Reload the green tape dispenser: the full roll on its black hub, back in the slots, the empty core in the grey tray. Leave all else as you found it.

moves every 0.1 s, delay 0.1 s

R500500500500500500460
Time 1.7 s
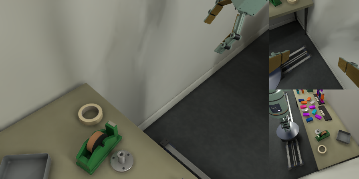C545 R577635462461591510496488599176e620443427

R497500498500499500460
R493500493499498499460
R484501486499496498460
R475502478498494497460
R467503470498492497460
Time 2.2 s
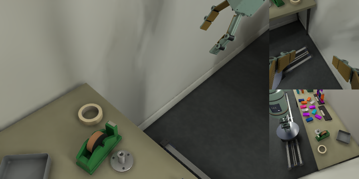C545 R573635457462592507491489599135e617442426

R462503465498491496460
R461503463498490496460
R460503463498490497460
R460503463498490497466
R460503462498490497500
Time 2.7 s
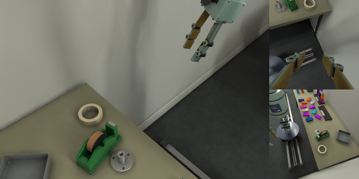C545 R553637439469595498475493596063e599442416

R460503462498490498500
R461503463498490499500
R460503463499490499500
R459503463499490499500
R460503462499490499500
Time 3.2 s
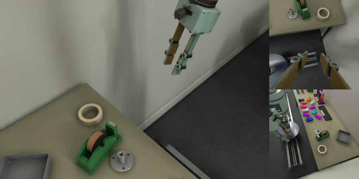C545 R531638420475597492457496590050e581444403

R460502463499491499500
R460502462499491499500
R459502463499491499500
R460502463500490500500
R460502463500490500500
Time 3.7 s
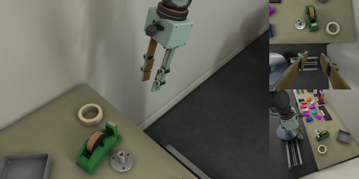C545 R512640402480597489444498583050e564447389

R460502463500491500500
R459502463500491500500
R459502462500491499500
R460502462500491499500
R460503462500491499500
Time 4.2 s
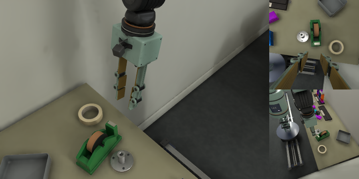C545 R489642380487598488429499570050e551452373

R460503462500492500500
R462503464501492500500
R466503468501493499500
R474501475501494500500
R482501483500496501500
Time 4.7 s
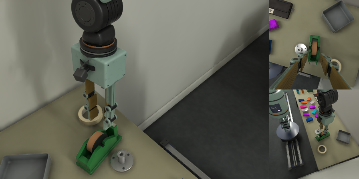C545 R469643362493599489420501559050e539460358

R491500491
hold
R500500500
hold
R500500501500500500500
